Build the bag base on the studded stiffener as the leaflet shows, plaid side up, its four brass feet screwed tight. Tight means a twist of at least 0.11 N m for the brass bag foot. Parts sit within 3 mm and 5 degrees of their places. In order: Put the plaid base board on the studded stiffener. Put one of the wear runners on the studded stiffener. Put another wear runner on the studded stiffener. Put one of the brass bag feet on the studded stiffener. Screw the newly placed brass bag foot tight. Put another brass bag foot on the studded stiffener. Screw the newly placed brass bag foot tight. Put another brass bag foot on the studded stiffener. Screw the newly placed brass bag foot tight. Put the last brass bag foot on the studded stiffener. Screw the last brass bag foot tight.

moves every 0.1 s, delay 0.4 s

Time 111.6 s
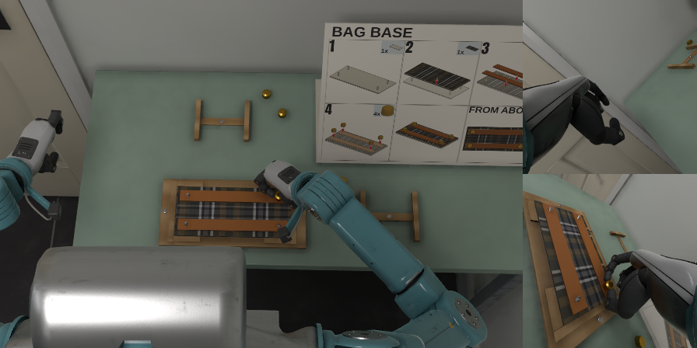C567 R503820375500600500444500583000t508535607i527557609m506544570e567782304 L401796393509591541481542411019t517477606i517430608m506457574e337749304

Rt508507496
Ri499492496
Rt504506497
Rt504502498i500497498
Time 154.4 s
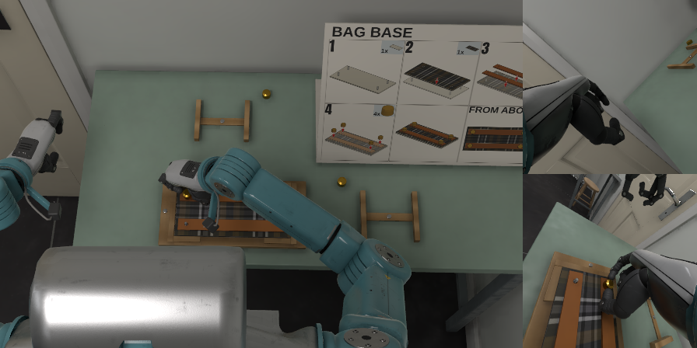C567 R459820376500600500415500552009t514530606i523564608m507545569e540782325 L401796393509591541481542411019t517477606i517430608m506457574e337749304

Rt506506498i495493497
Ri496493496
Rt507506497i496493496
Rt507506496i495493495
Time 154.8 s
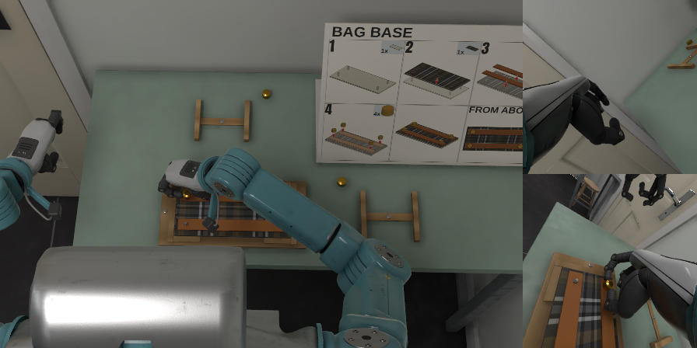C567 R459820377500600500415500552001t509535606i528558608m507545569e539782325 L401796393509591541481542411019t517477606i517430608m506457574e337749304

Rt507506496
Rt507507496i496493495
Rt506507496i497492496
Rt506507496
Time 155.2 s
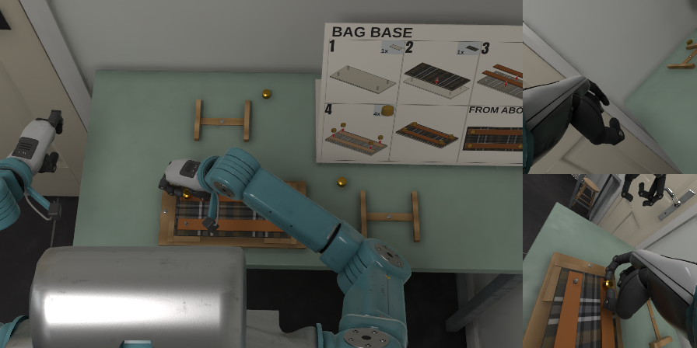C567 R459820377500600500415500552002t511535607i526559609m507545569e539782325 L401796393509591541481542411019t517477606i517430608m506457574e337749304

hold
Rt502499500i500502500
Rt502497500i500504500
Rt500497499i500504499
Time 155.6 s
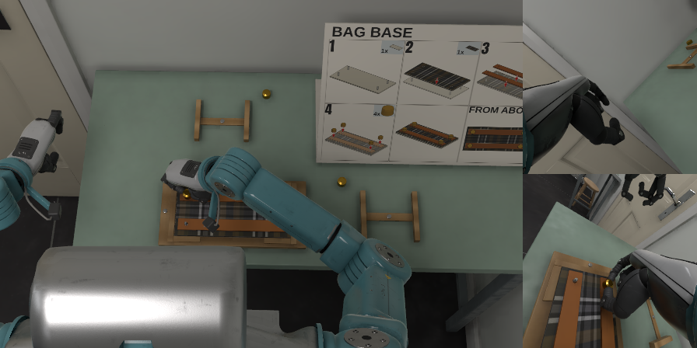C567 R459820377500600500415500552004t517533607i519561609m507545569e540782325 L401796393509591541481542411019t517477606i517430608m506457574e337749304

Rt496498499i504502499
Rt490500500i508499500
Rt488502500i510497500
Rt491503500i507496500
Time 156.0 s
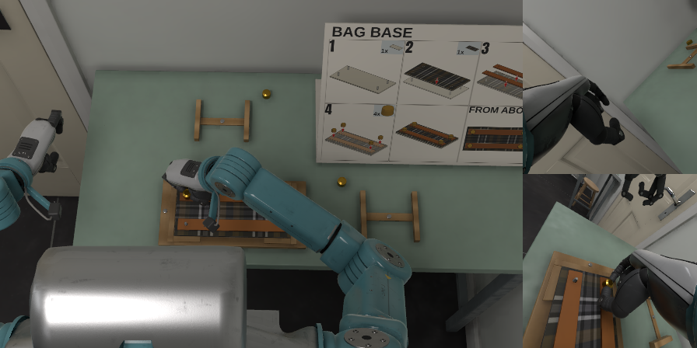C567 R459820377500600500415500552007t520532606i518562609m507545569e540782325 L401796393509591541481542411019t517477606i517430608m506457574e337749304

Rt498505500i502494499
Rt503508499i497492498
Rt506510498i495490497
Rt506506498i495493497
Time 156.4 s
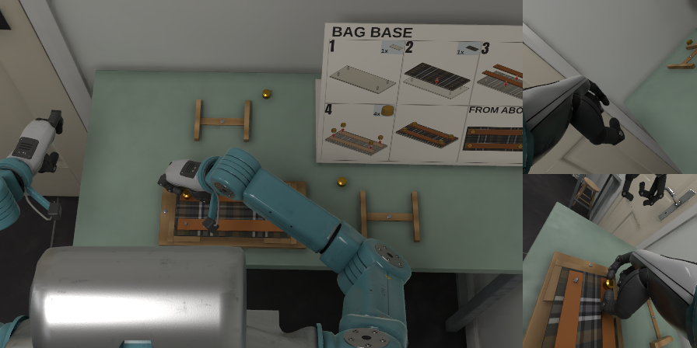C567 R459820377500600500415500552008t511531606i526563608m507545569e540782325 L401796393509591541481542411019t517477606i517430608m506457574e337749304

hold
Rt507505497i495493496
Rt507506497
Rt508506497i496493496
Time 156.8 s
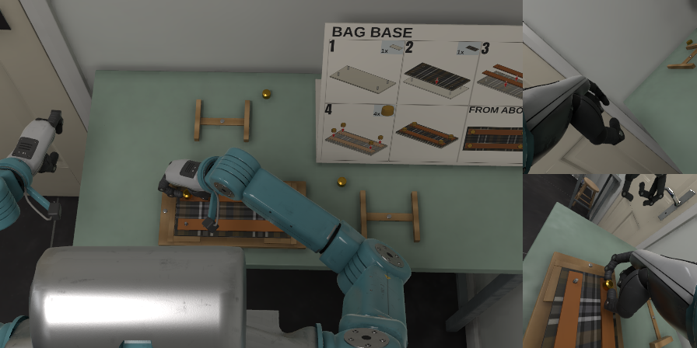C567 R459820377500600500415500552001t509536606i528558608m507545569e539782325 L401796393509591541481542411019t517477606i517430608m506457574e337749304

Rt508507496i496493495
Ri496492496
Rt506507496
Rt505508496i499492496
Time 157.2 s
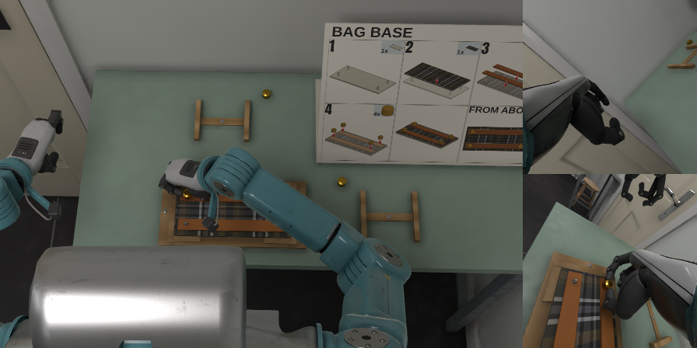C567 R459820377500600500415500552003t512534607i525559609m507545569e539782325 L401796393509591541481542411019t517477606i517430608m506457574e337749304

Rt502499499i498500499
Rt502498499i499504499
Rt501497500
Rt498498500i502503500
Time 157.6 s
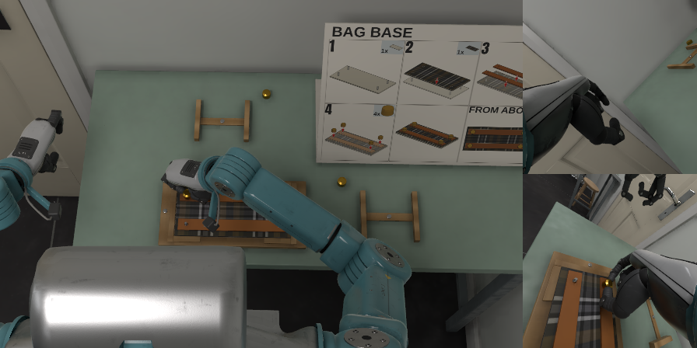C567 R459820377500600500415500552004t518533607i520560609m507545569e540782325 L401796393509591541481542411019t517477606i517430608m506457574e337749304

Rt492500500i506500500
Rt489501500i510498500
Rt489502500i509496500
Rt495503500i504495500
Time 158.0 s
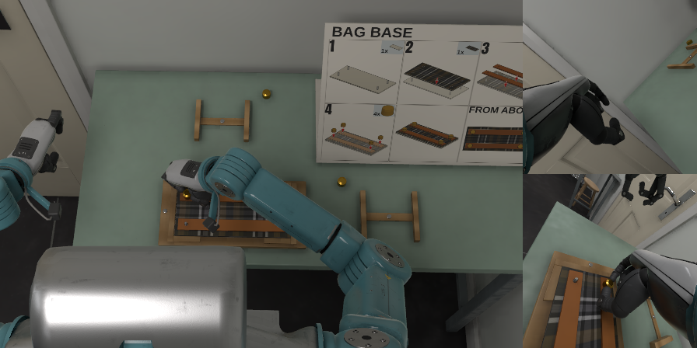C567 R459820377500600500415500552008t520531606i518563608m507545569e540782325 L401796393509591541481542411019t517477606i517430608m506457574e337749304

Rt501507499i498493498
Rt505510498i495491497
Rt506507498i495492497
Rt506506498
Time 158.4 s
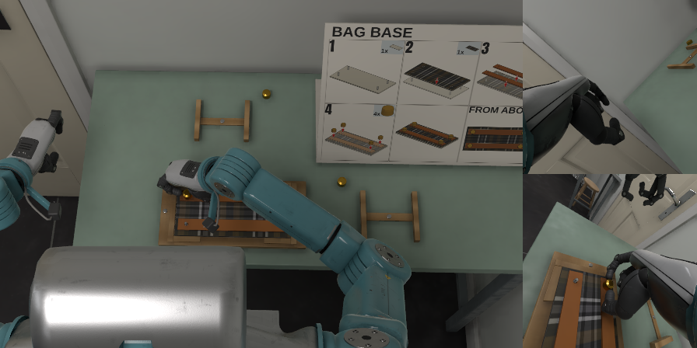C567 R459820377500600500415500552007t509531606i528562608m507545569e540782325 L401796393509591541481542411019t517477606i517430608m506457574e337749304

Rt507505497
Ri496493496
Rt507506497
Rt507506496i495493495
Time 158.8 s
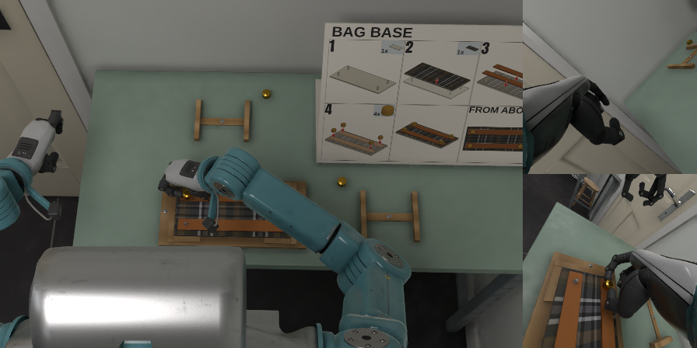C567 R459820376500600500415500552001t509536606i527558609m507545569e539782325 L401796393509591541481542411019t517477606i517430608m506457574e337749304

Rt507507496
Rt507507496i497492495
Rt506507496i499492496
Rt503499499i498499499
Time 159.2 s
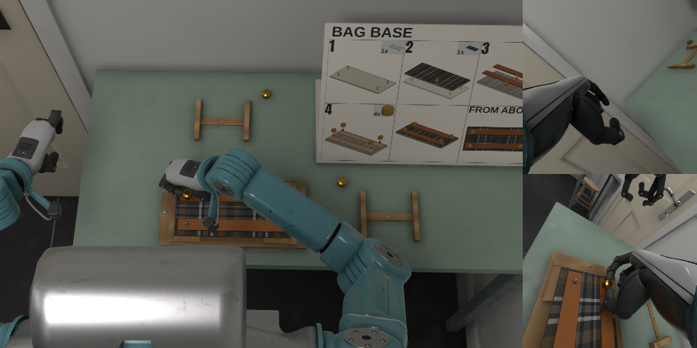C567 R459820377500600500415500552003t513534607i524559609m507545569e539782325 L401796393509591541481542411019t517477606i517430608m506457574e337749304

Rt503498499i499502499
Rt502497500i499504500
Rt500498500i501503500
Rt495499500i505502500
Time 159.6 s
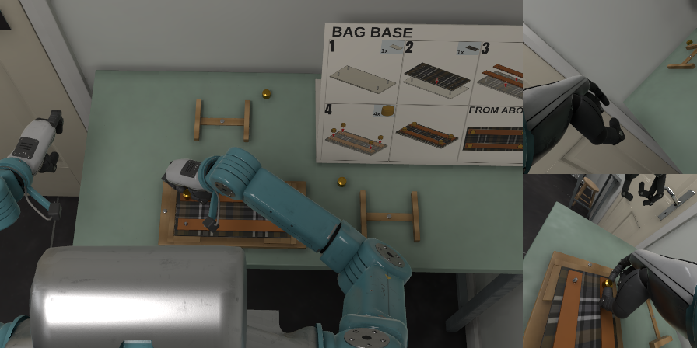C567 R459820377500600500415500552004t518533606i519560609m507545569e540782325 L401796393509591541481542411019t517477606i517430608m506457574e337749304

Rt490501500i509499500
Rt488502500i510497500
Rt492503500i506495500
Rt498505499i500493498
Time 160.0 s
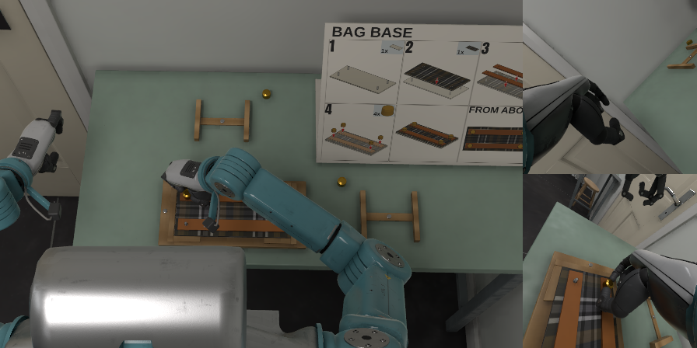C567 R459820376500600500415500552009t520530606i518564608m507545569e540782325 L401796393509591541481542411019t517477606i517430608m506457574e337749304

Rt504508498i496491497
R500501500t506509497i495491496
Rt506506499i496493497
Rt506506498
